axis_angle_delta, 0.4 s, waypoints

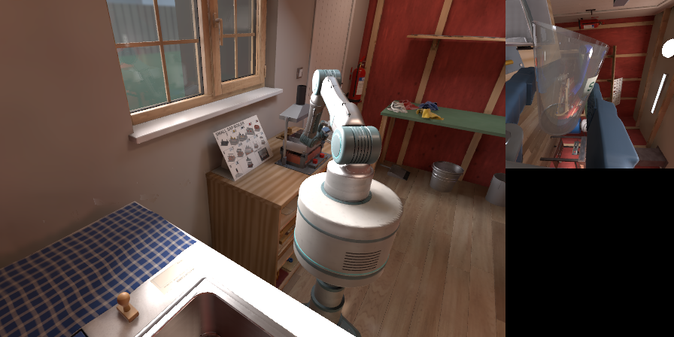R 774 -199 242, 70 -71 -6, -20 -28 94, 77. Base. Camera -742 401 822, 87 -8 -48, -8 -100 1

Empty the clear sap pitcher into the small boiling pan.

position: -0.7 -1.0 -1.2; rotation: 0.82 -0.57 -0.01 32.8; gripper: 6.8
base: 0.0 0.0 0.0
